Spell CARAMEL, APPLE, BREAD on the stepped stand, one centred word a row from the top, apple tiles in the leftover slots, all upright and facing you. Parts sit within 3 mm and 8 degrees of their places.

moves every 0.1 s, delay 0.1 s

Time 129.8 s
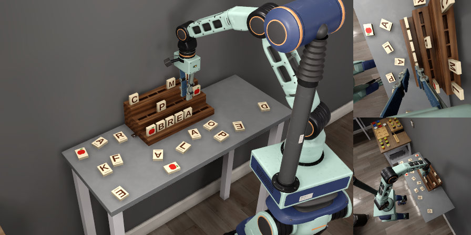C538 R509764632500600500438500578022e569657580

B498525515
B498528517
B497531519
B497534521
B497535522
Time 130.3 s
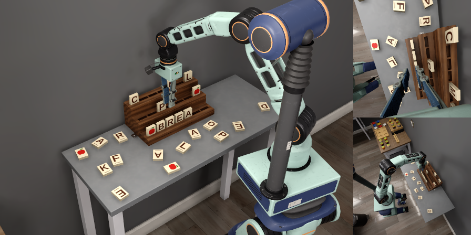C538 R490764619500600500433500574022e554657571

B497536522
B496537523
B496538523
B496537523
B497536522
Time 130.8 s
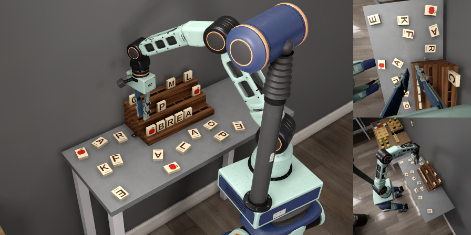C538 R466764598500600500427500568022e534657557

B497535521
B497533520
B497531519
B497528517
B498525515
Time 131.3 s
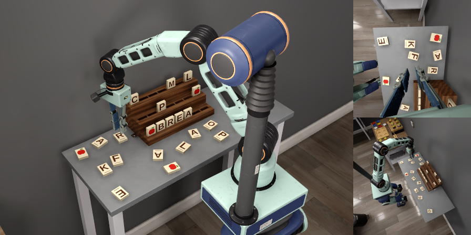C538 R447764580500600500422500563022e516657542

B498521514
B499517511
B499513508
B499509505
hold
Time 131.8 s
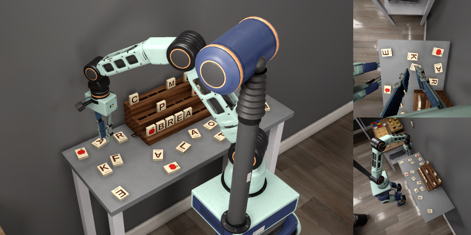C538 R435764567500600500419500559022e507657532

hold
hold
hold
hold
hold
R505501500499502502531
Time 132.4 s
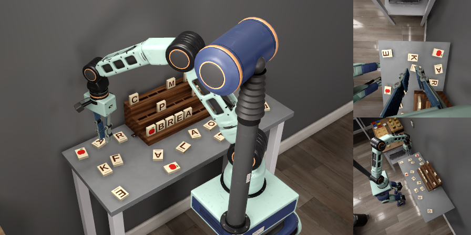C538 R435764567500600500419500559022e506657532

R511503501498504503500
R522507501497506505500
R532510502496507506500
R543514502495508506500
R550516502495508505500
